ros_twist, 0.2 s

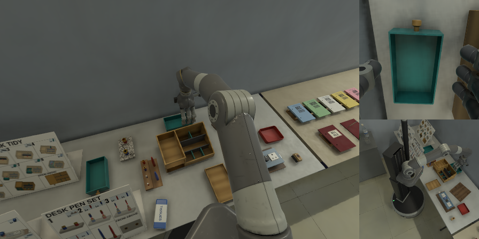R 508 559 112, 0 0 -100, -58 -81 0, 109, tips 0 -67 176, 30 65 178, 0 65 178, -30 65 178. Base. Head 38 53. Camera -2 202 875, 47 37 -80, 61 -79 0

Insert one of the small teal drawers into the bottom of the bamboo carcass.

twist: {linear: {x: 0.008, y: 0.011, z: -0.230}, angular: {x: 0.00, y: 0.00, z: 0.00}}
gripper: {position: 0.109}
thumb: {thumb_x: 0.000, thumb_y: 0.000, thumb_z: 0.000}
index: {index_x: 0.000, index_y: 0.000, index_z: 0.000}
middle: {middle_x: 0.000, middle_y: 0.000, middle_z: 0.000}
ring: {ring_x: 0.000, ring_y: 0.000, ring_z: 0.000}
cmd_vel: {linear: {x: 0.000, y: 0.000}, angular: {z: 0.00}}
head: {pan: 0.00, tilt: 0.00}
